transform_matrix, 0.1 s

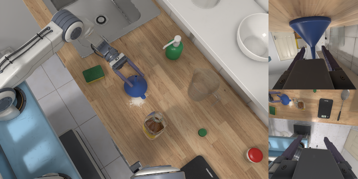R 521 -315 530, 0 0 -100, 0 -100 0, 80. L 759 57 86, 17 -98 -10, 98 17 0, 60. Camera 504 -276 1094, 21 28 -94, 82 -57 1
right matrix: 1.000 -0.001 0.000 0.521 -0.001 -1.000 0.000 -0.315 0.000 0.000 -1.000 0.530; gripper: 0.080
left matrix: -0.017 0.985 0.173 0.759 0.095 0.174 -0.980 0.057 -0.995 0.000 -0.096 0.086; gripper: 0.060

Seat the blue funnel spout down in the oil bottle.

left matrix: -0.017 0.984 0.176 0.760 0.096 0.177 -0.980 0.050 -0.995 0.000 -0.097 0.083
